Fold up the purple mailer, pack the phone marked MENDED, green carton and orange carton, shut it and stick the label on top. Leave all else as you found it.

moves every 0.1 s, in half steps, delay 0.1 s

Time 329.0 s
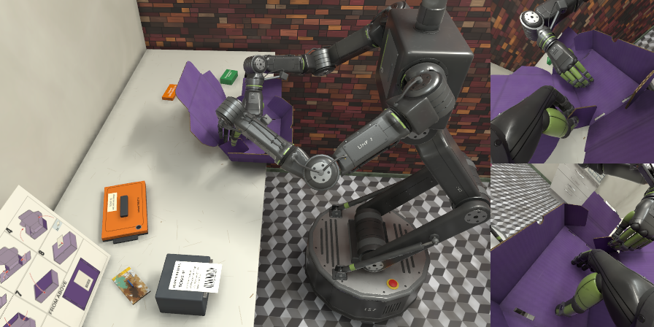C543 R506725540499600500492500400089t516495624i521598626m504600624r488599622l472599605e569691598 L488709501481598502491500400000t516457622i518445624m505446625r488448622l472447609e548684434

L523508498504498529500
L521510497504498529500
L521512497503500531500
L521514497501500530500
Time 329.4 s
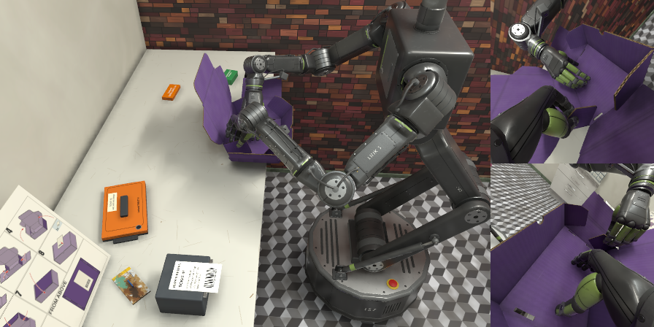C543 R506725540499600500492500400089t516495624i521598626m504600624r488599622l472599605e569691598 L491710501462592504491501400000t516457622i518445624m505446625r488447622l472447609e555689428

L520516498501498530500
L518516497503498531500
L515516497501500527500
L513514497500500521500m500509496r500503499l500501500
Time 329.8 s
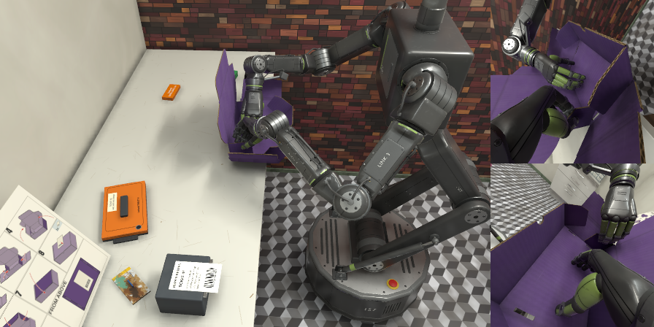C543 R506725540499600500492500400089t516495624i521598626m504600624r488599622l472599605e569691598 L495712501441581506491500400000t515457622i518445624m505446625r488447622l472447609e565694422

L507510498501500511500
hold
hold
hold
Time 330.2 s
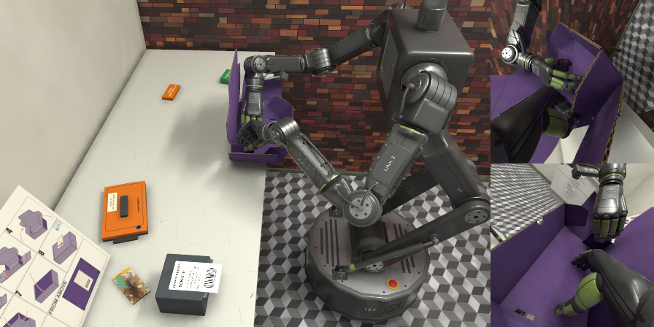C543 R506725540499600500492500400089t516495624i521598626m504600624r488599622l472599605e569691598 L497713500433574506491500400000t515457622i518445624m505446625r487447622l472448609e570696419

L497506500500498500500
L497510500
L497514500
L498516499
L497516497
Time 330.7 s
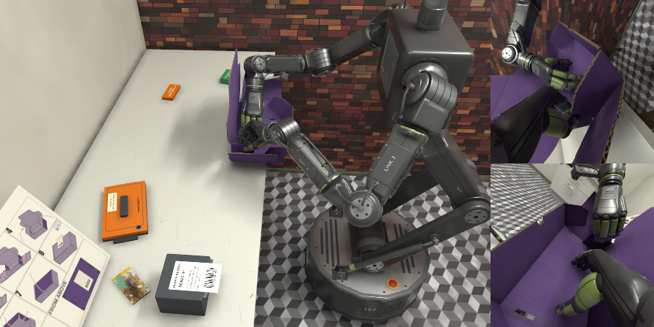C543 R506725540499600500491500400089t515495624i521598626m503600624r488599622l472599605e569691598 L497714501433574507491501400000t515457622i518445624m505446625r487447622l472448609e570697419

L496518499
hold
Li502516493m500510495
R503526505
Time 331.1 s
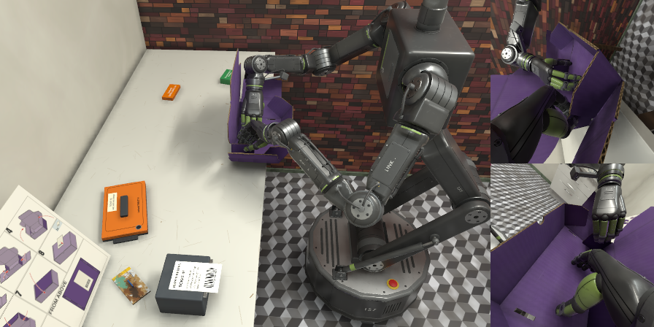C543 R506725540498600500491500400089t515495624i521598626m503600624r488599622l472599605e569691598 L497714501432573507491501400000t515457622i519445624m504446625r487447622l472448609e571697419

hold
Li499513495
R499488502 L497520497
R500464503501500496500 L497522497
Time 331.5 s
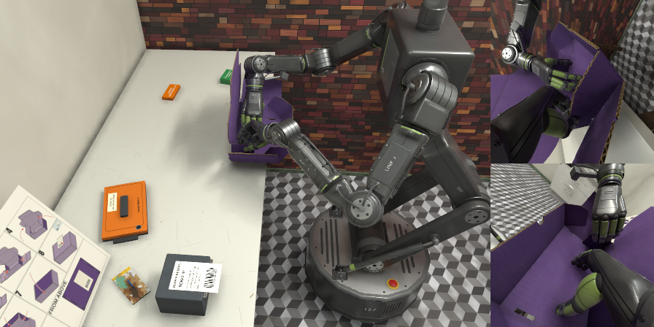C543 R506724540500600501491501400089t515496624i521598626m504601625r488599622l473599605e569691598 L497714501432573507491501400000t515458622i523445625m504446625r487448622l472448609e571697419

R499428504t500499500i500501500m500498500 Lt503477489i497514494m501508496r501505498
R500400506500502497500
R502388520t500505500i500496500m500495500r500496500l500494503 L497520497
R510398547496504499500i500496500m500494500
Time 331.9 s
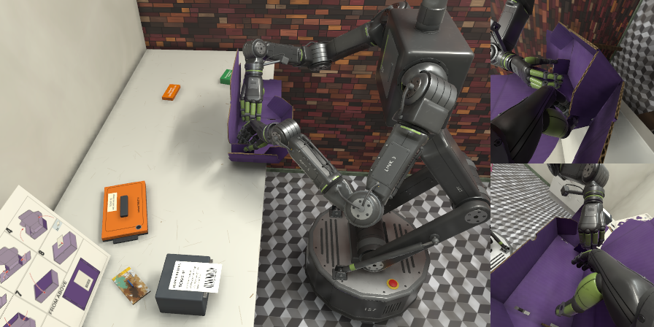C543 R506704542501600500490500400087t515496624i521598626m504598625r488598622l472598606e564684600 L497714501432573507491501400000t514457622i520445625m505446625r487448622l472448609e571697419

R518412575493508499500i500496500r500496500l500498501
R521424593490510499500t500504500i500497500m500495500r500495500l500498501
R526438600489516501500t500505500i500496500m500495500l500496501
R530452601486528504500t500505500m500495500r500495500l500496502
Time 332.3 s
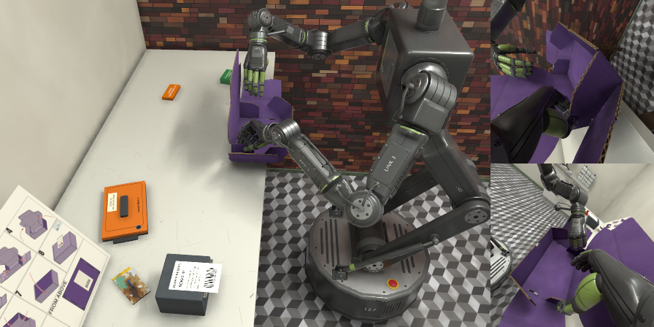C543 R510688558500600494484494402076t515501624i521593626m504592625r488593622l472594608e567680609 L497714501432573507491501400000t514457622i520445625m505446625r488448622l472448609e571697419

R533466598483540504500t500505500i500497500m500495500r500495500l500497501
R535480589482546506500i500497500m500497500
R536500582482550509500i500496500
R537522578483552511500t500502500i500501500
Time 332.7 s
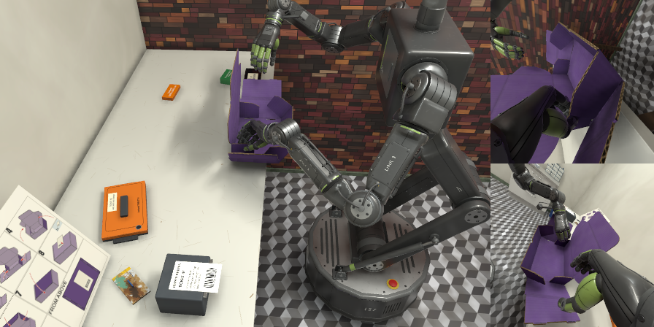C543 R518682581489598481451478416066t515507624i521588626m504587625r488588622l472590609e591683627 L497714501432573507491501400000t514457622i520445625m505446625r488448622l472448609e571697419

R535546574484548513500t500507500i500499500m500498500e635544517
R533564564487542512500t499500500i500499500m500500501e618568474
R529574556488538511500m500500501e606572451
R523566548491532511500t500496500m500501500e590554452
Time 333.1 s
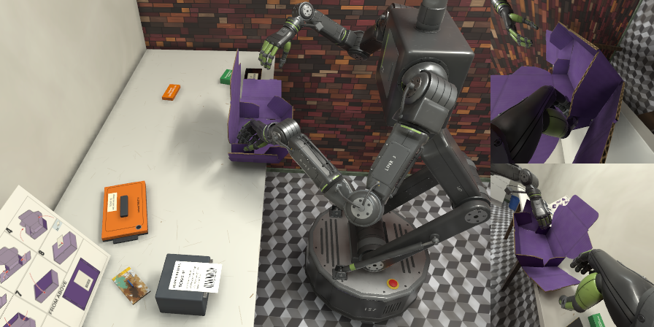C543 R525695596472593477429464439063t515509624i521587626m504586626r488587622l472590609e618695625 L497714501432573507491501400000t514457622i520445625m505446625r488448622l472448609e571697419

R517550535494524508500t500498500
R509528518497514503500 L495520496
R502510504
hold
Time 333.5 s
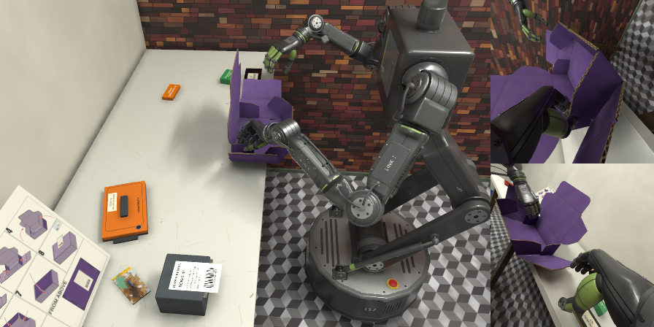C543 R528701601465591478424459449065t515507624i521587626m504587625r488587622l472590609e627700619 L497714501432573507491501400000t514457622i520445625m505446625r488448622l472448609e571697419

hold
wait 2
R495500496
R492500494
R492502494
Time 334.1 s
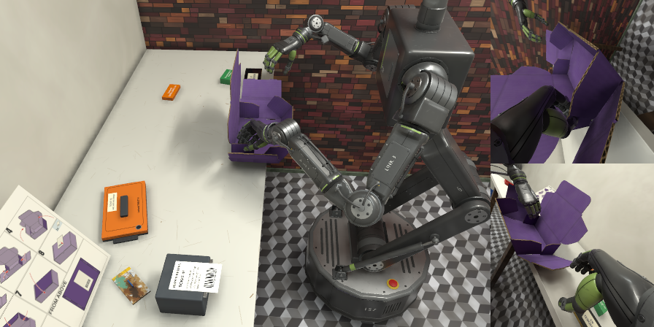C543 R528701601466591478424459449065t515507624i521587626m504587625r488587622l472590609e627700619 L497714501432573507491501400000t514457622i520445625m505446625r488448622l472448609e571697419

hold
R497500497
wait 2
R499510502
R499526507
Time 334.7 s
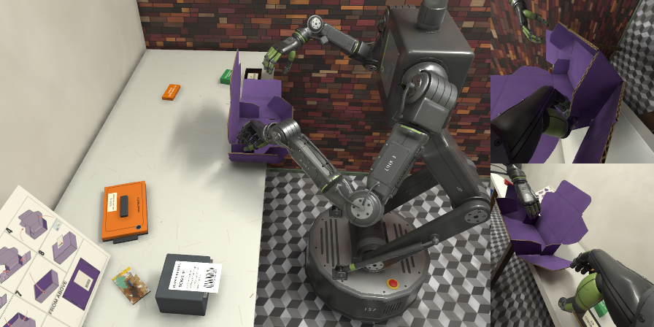C543 R527702600466591478424459449065t515507624i521587626m504587625r488587622l472590609e627700619 L497714501432573507491501400000t514457622i520445625m505446625r488448622l472448609e571697419

R502540507499500502500
R502546504
R500542487
R496532465
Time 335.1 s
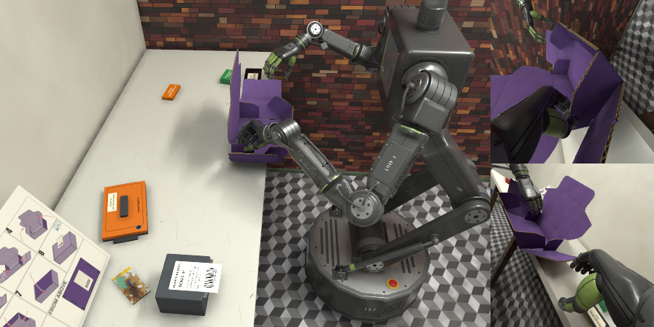C543 R528711601465591477425458449065t515507624i521587626m504587625r488587622l472590609e630703615 L497714501432573507491501400000t514457622i520445625m505446625r488448622l472448609e571697419

R493512452495500503500
R491490448488500508500t500497500i500502500m500503500r500503500l500502499
R494474448481500510500t500492500i500507500m500507500r500507500l500506498
R498464446473500511500t500497500i500503500m500503500r500503500l500502499
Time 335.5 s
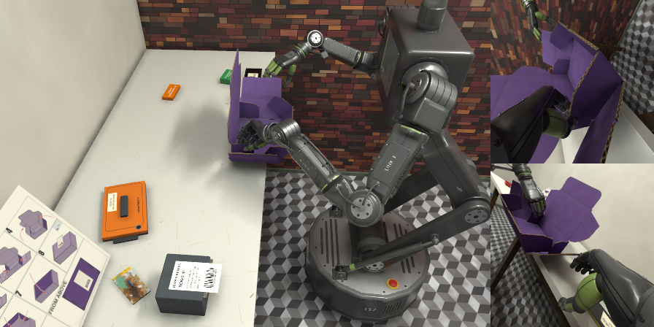C543 R527713593462589473426454451065t515507624i521587626m504587625r488588622l472590609e631706611 L497714501432573507491501400000t514457622i520445625m505446625r488448622l472448609e571697419

R502468444468502510500t500488500i500512500m500512500r500512500l500509496
R508478441468506507500t500488499i500512499m500512500r500512500l500509496e518528442
R512488445467514501500
R516496453470522496500t500496500i501505499m500504500r500503499l500503498
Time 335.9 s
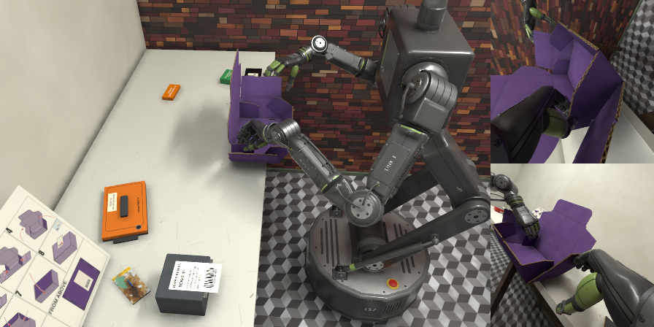C543 R528706580456578456429439465090t515495625i521600626m504599626r488600622l472599605e633711601 L497714501432573507491501400000t514457622i520445625m505446625r488448622l472448609e571697419

R515502458471524494500i501503499
R513502459473524495500e544510429
R508502460476526498500e546500442
R499504460479530500500e545496449
